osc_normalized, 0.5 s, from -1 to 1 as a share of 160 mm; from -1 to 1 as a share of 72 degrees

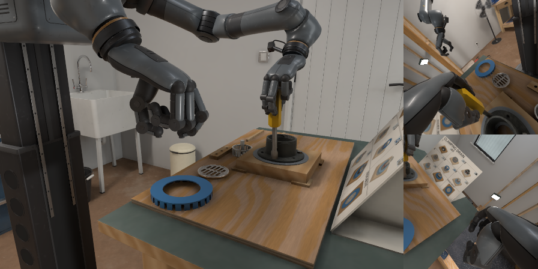R 482 -203 204, 0 0 -100, 99 16 0, 9, tips 17 29 107, 25 64 109, 6 44 75, -13 40 67. L 561 189 191, 1 2 -100, 26 97 2, 30, tips 17 -25 123, 26 -70 124, 6 -73 125, -14 -43 56. Base. Camera 690 -535 319, -41 87 -27, 91 42 0

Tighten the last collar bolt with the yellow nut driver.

[0.000, 0.000, 0.000, 0.000, 0.000, 0.000, 0.81, 0.000, 0.000, 0.000, 0.000, 0.000, 0.000, 0.000, 0.000, 0.000, 0.000, 0.000, 0.000, 0.005, -0.010, -0.002, -0.007, 0.000, 0.756, 0.35, -0.001, 0.012, 0.000, 0.002, -0.004, 0.000, 0.000, 0.010, -0.001, -0.001, 0.011, 0.039, 0.000, 0.000, 0.000]
